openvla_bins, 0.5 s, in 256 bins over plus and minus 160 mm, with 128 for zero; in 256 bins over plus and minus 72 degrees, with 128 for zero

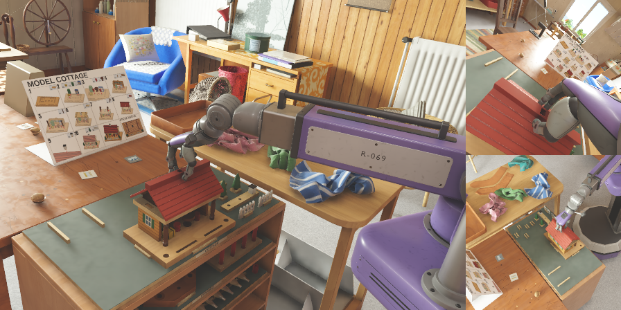R -138 45 1036, -13 90 42, -75 -37 54, 27, tips 15 27 122, 24 68 123, 6 68 123, -8 31 76, -18 31 67. Base. Camera 692, 10 -90 -43

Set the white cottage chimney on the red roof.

160 86 138 128 128 128 73 128 128 128 128 128 128 128 128 128 128 128 128 128 128 128 128 128 128
